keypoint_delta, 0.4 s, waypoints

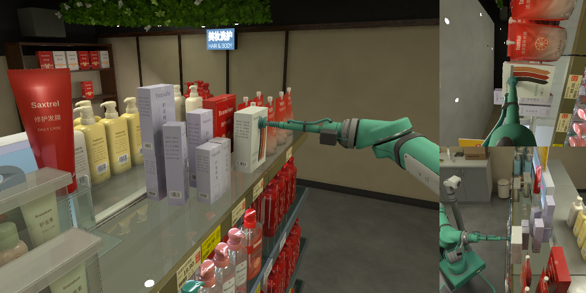R 105 182 783, -88 -1 48, 10 98 20, 0. Camera 1652, 0 30 95, 100 1 0

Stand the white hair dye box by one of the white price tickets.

R490542510497500493497500493
